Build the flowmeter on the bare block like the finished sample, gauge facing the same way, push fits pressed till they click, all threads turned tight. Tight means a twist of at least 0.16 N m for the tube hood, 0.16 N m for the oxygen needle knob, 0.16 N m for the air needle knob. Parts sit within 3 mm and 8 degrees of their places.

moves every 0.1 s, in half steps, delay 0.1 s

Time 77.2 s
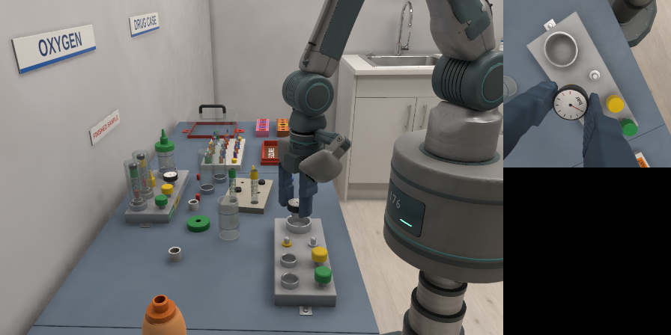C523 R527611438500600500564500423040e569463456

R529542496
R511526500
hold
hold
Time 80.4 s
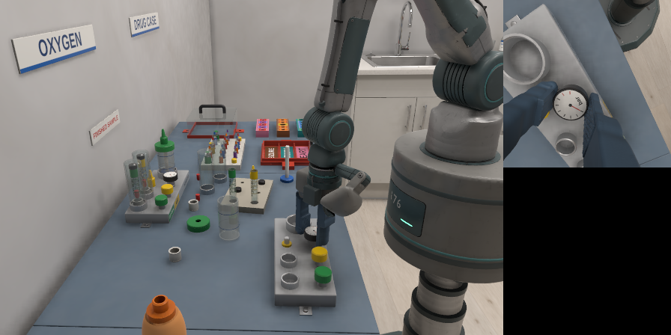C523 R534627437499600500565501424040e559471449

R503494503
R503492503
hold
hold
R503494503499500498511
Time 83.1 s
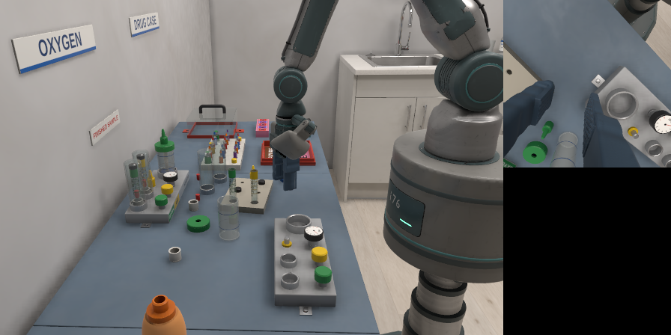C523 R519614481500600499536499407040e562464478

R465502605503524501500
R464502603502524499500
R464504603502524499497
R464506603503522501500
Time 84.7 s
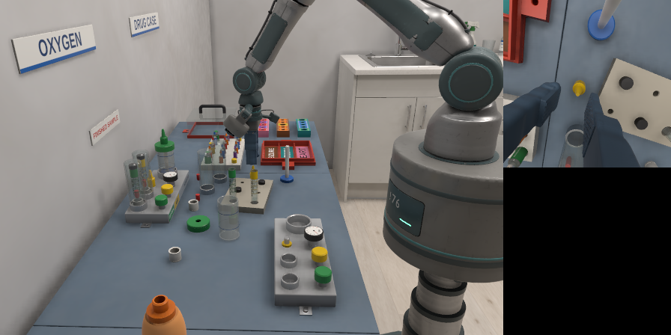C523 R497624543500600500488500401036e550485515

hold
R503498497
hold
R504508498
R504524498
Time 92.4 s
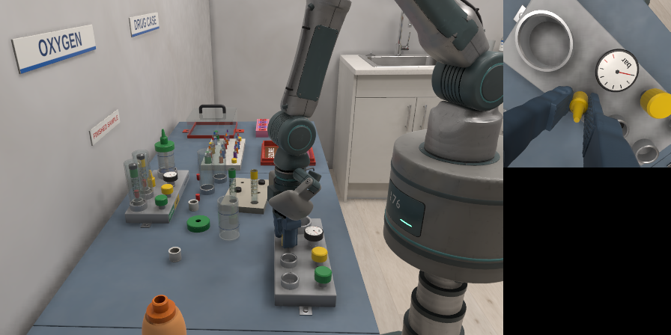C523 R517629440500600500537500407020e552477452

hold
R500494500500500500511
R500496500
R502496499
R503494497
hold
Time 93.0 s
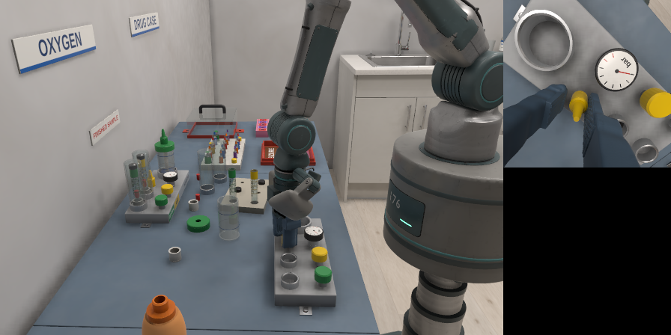C523 R517629439500600500537500407031e552477452

hold
hold
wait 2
R503466501
R500436500
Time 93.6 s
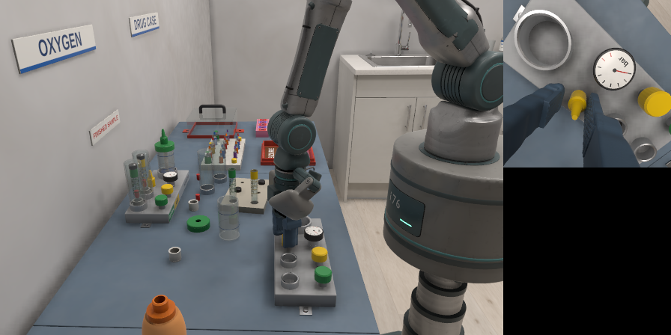C523 R517629439500600500537500407031e552476452

R491424500500498500500
R477438501500494500500
R447462499500486500500
R423482499502480499505
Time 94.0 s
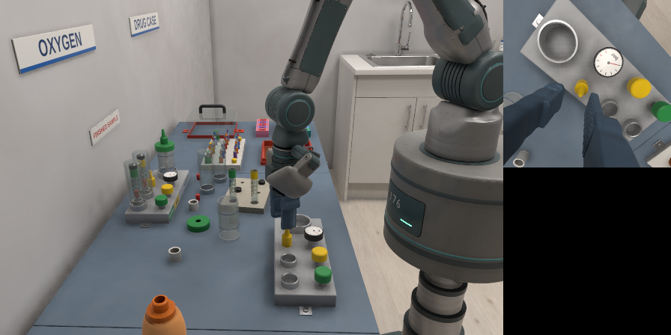C523 R515616439499600500539500408031e560469455

R402496499502476499500
R393500499500472500508
R388504499498472501500
R388508499500472500500
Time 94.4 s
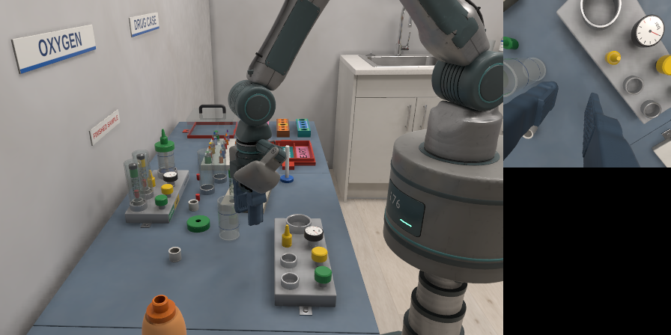C523 R496614439500600500554500416039e552475456

R388516499500472500500
R390522498501472502500
R399534498499474503500
R412544499499478503500
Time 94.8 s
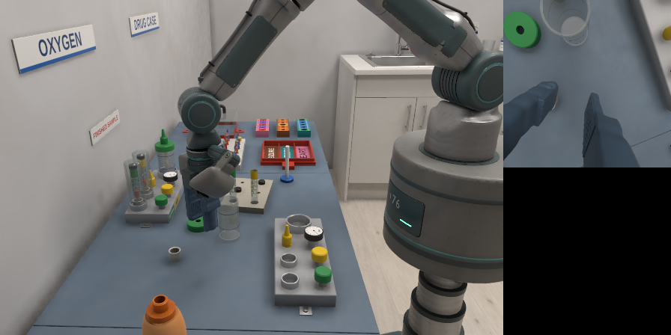C523 R472617438501600500570499429039e540489456

R441550500499484503500
R469548498
R488528499
R497508499501498502500
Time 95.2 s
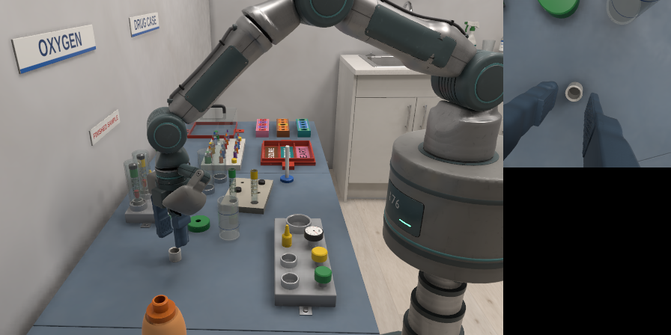C523 R458627438501600500578499438039e531504456

hold
hold
R503514501498502501500
R503530501498502501496
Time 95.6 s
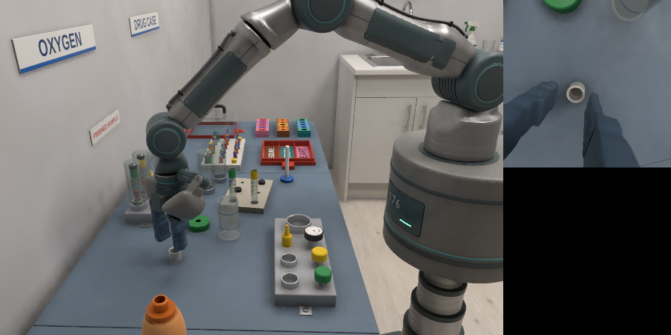C523 R457629438501600501579500439039e531506455

R502536504
R499526503501500502495
R499514503
R499502503
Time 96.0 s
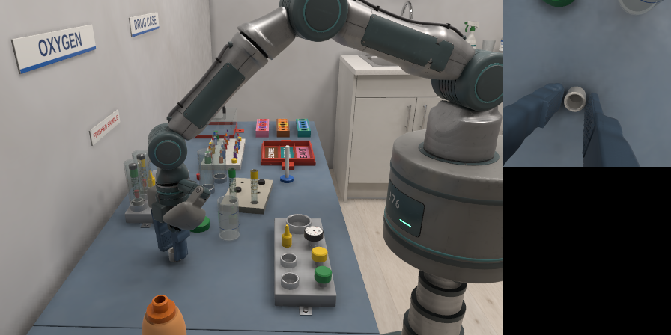C523 R457635438500600500578500438032e529510455

hold
hold
R503496501498500501491
hold
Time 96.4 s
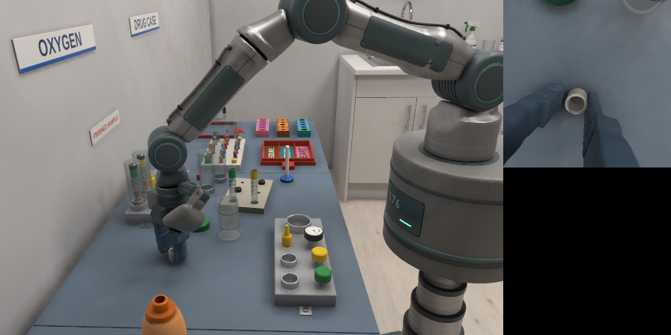C523 R457636438500600500578500438032e529510455

hold
hold
R507474497
R518450492500496500500
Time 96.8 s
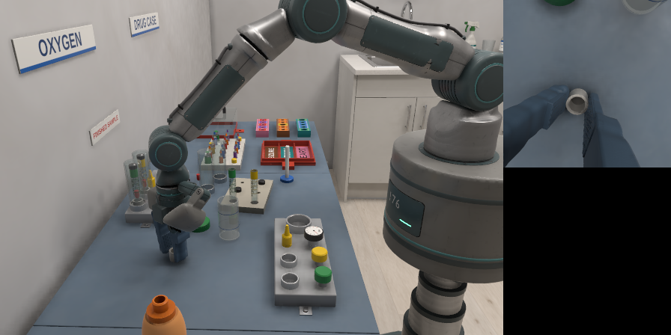C523 R457636439500600499578500438025e529510456

R541440480500490500500
R565448469502486499500
R583460459500482500500
R593468457500478500500
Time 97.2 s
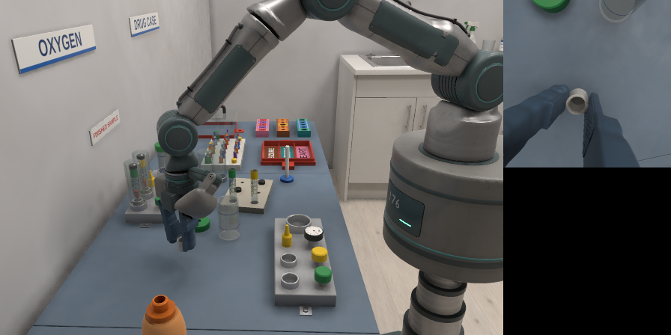C523 R464626435499600500582500443025e535499454

R597478458499478498500
R596482456501478497500
R596488456501478497500
R597490453500478500500
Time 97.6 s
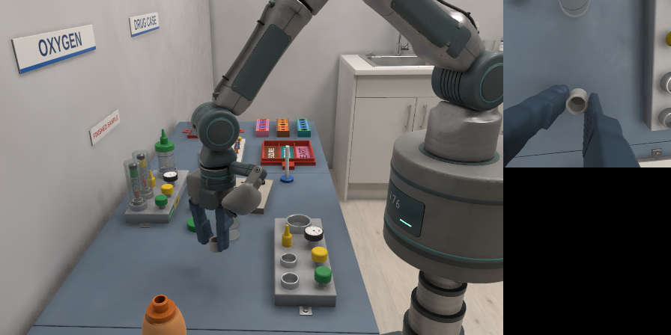C523 R484621425499600500590500456025e545486448

R598492455500478500500
R596494456499478498500
R591496458499478498500
R584500463499480498500
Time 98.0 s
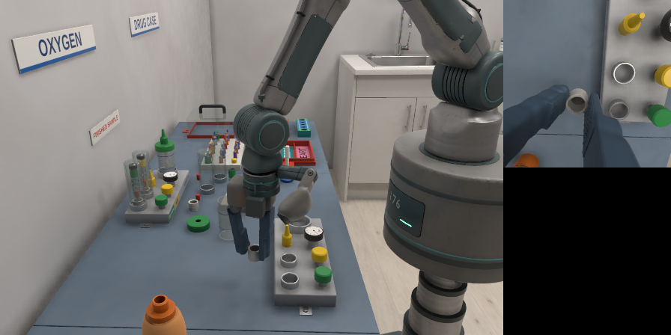C523 R504620416499600500596501471025e555478442

R566506471499486498500
R544512481499490498500
R523508492
hold
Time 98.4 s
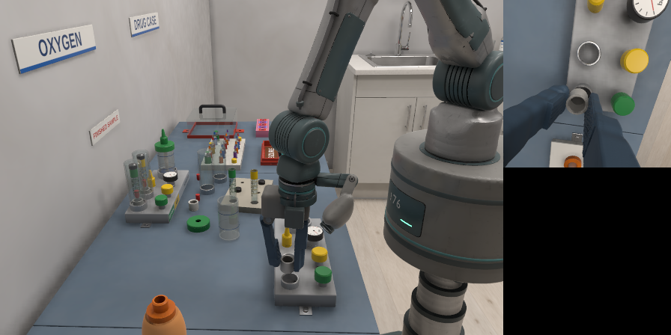C523 R518621409499600500598501483025e560476437

hold
hold
hold
hold
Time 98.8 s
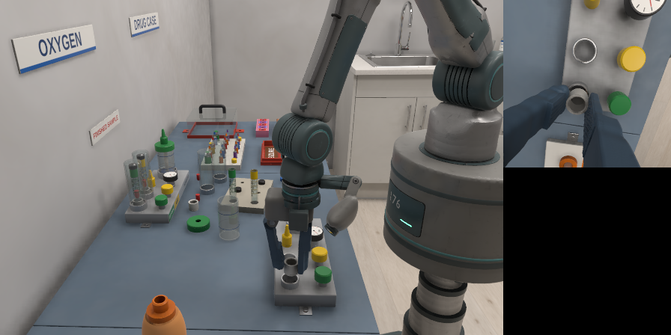C523 R519622408500600500599500483025e561476436

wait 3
R499500503
R499506503
R498508501
R500510500
R500508500
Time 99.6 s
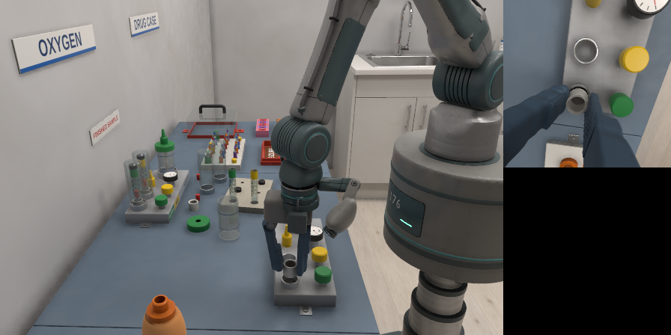C523 R518623408500600500599500483025e560477436

R501508502
R501508502
R503510503
R501498502
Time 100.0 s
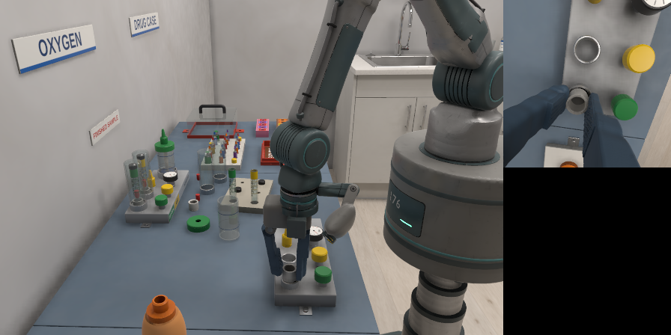C523 R518625408500600500599500483025e558479435

hold
hold
hold
R501496502
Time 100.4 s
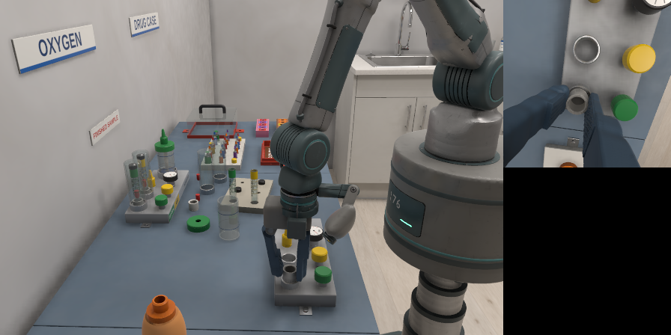C523 R518626408500600500599500483025e558479435

hold
hold
R501500502
R503504501
R503510501
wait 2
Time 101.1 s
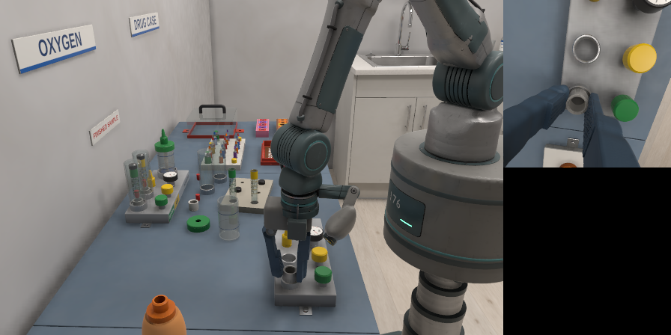C523 R518627408500600500599500483025e558480435

hold
R501498502500500500511
hold
hold
hold
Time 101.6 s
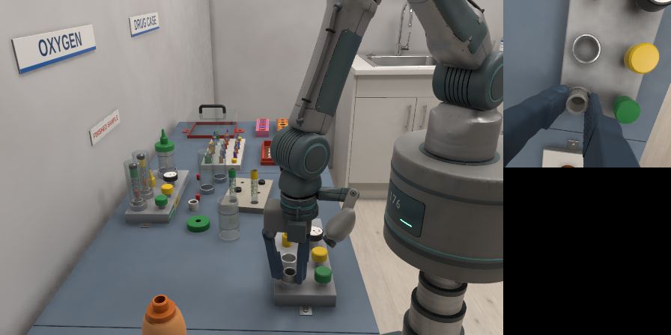C523 R518627408500600500599500483028e558480434

hold
R503496503
R505494502
hold
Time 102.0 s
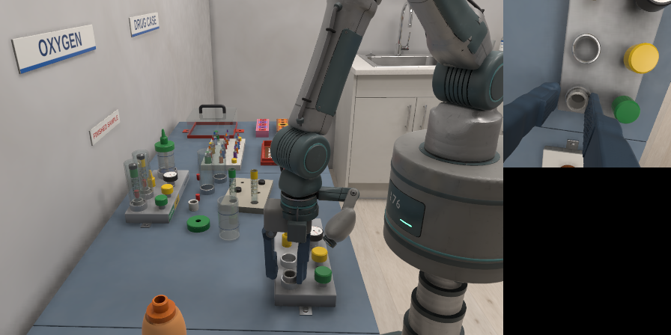C523 R518627408500600500599500483036e558480435

hold
R503498503
hold
R501494502
R498472505
R494448511498502501500
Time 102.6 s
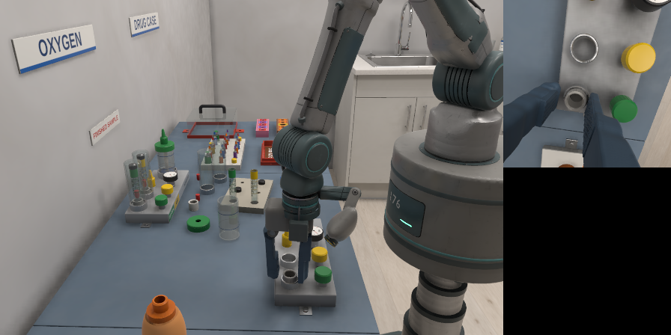C523 R519627408500600500599500483036e558479435

R481436532498508501500
R467440554500514500500
R452450571502520499500
R445462579500522500500
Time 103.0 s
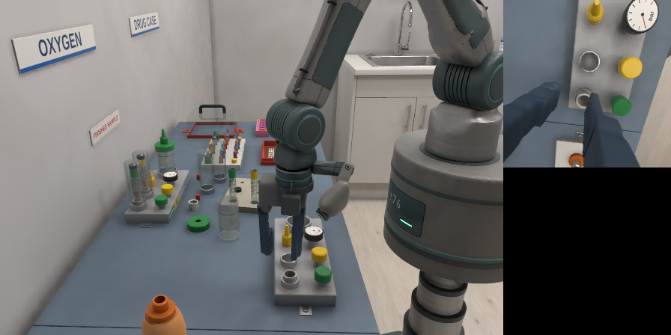C523 R515615414500600499598500478036e562472442

R444472586500524500500
R443478588500524500503
R441484589503526501503
R439488590503526501500
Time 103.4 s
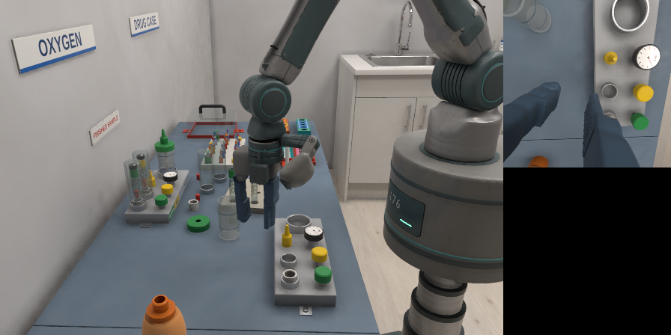C523 R503609431500600499592499462036e559470453

R439490590503524501500
R441492589501524502500
R441496589501526502500
R441498589500526500500
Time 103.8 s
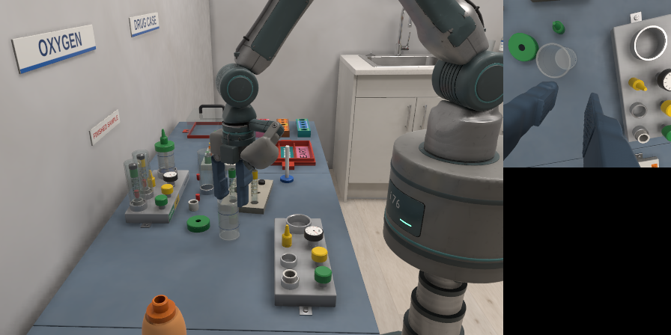C523 R490607450500600499584500446039e553473463

R438500588502524499500
R440504587503524501500
R442510587501526502500
R444514586501526502500
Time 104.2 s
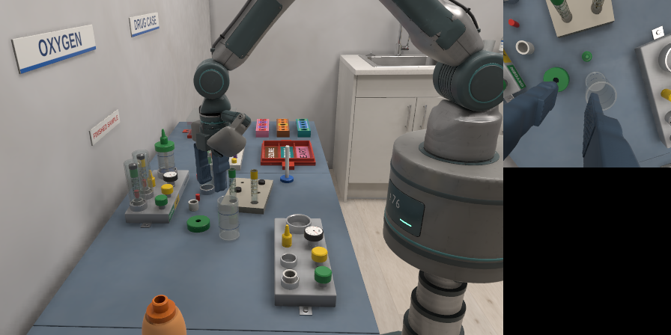C523 R477608469501600499572499431039e546478473

R445526583503524501500
R447540578503522501500
R455556566501518502500
R465566550501514502500
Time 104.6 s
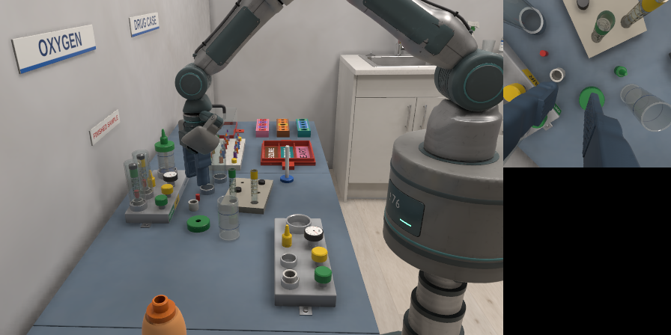C523 R465614486501600500559499419039e538488482

R481564530501508502500
R492554512
R500530500502502504500
hold
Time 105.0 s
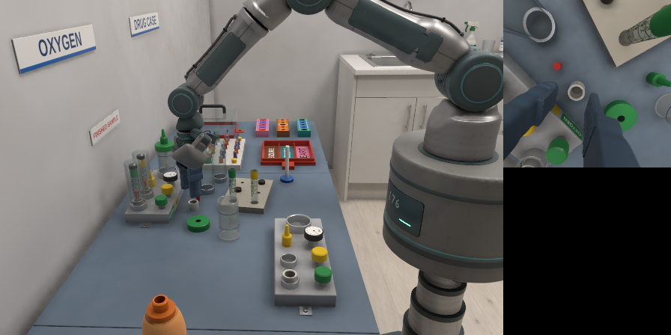C523 R459627494501600499553499415039e531500487

hold
R502496499
hold
hold
R503496497
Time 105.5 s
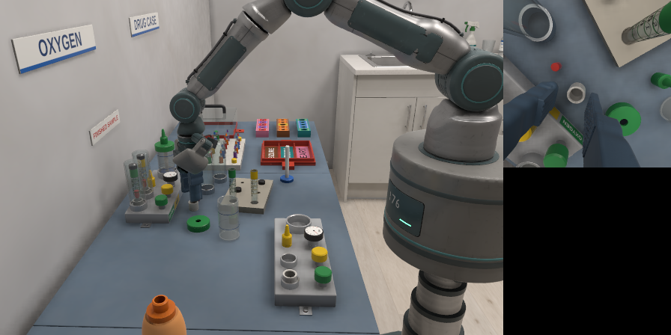C523 R459629494499600500553500415039e531501487

hold
hold
hold
R501514497
R501530497501500497497
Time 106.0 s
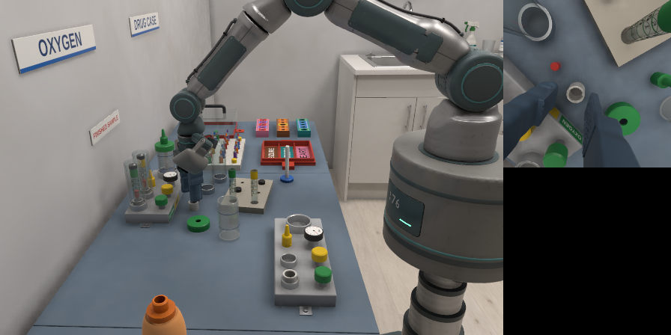C523 R459628494499600500553500415039e531500487

R500536500
R501528502500500500492
R500512504
hold
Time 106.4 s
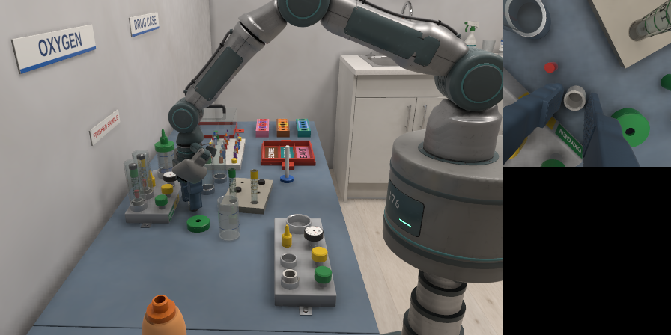C523 R459635494501600500553500415031e528506487

hold
R502498499
R502498499500498500492
hold
